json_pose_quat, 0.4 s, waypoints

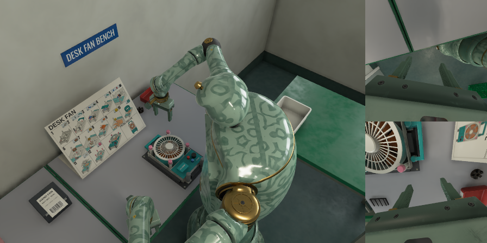R 323 -396 122, -1 1 -100, 86 -51 -1, 70. L 360 186 114, 0 0 -100, -93 -37 0, 70. Base. Camera 221 601 1231, 0 -65 -76, -100 0 0
{"right": {"position": [0.323, -0.396, 0.122], "rotation": [0.006, -0.869, -0.495, 0.003], "gripper": 0.070}, "left": {"position": [0.360, 0.186, 0.114], "rotation": [0.002, -0.827, 0.562, 0.001], "gripper": 0.070}, "base": [0.000, 0.000, 0.000]}

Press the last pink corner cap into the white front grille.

{"right": {"position": [0.334, -0.459, 0.114], "rotation": [0.001, -0.826, -0.564, 0.008]}}
